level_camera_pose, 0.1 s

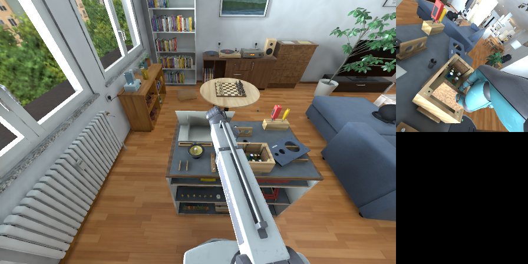R 197 648 610, 1 100 -3, 100 -1 -2, 0, tips 16 42 121, 16 64 122, 7 32 70, -8 29 64, -17 31 56. Base. Camera 879, 0 69 73, 100 0 0
R549662402501600497600499498000t500500500i500500500m500500500r500500500l500500500 B500500500

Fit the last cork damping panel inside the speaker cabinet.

R550663402501600493600499499000t501512495i502488497m500500499r500500498l501500501
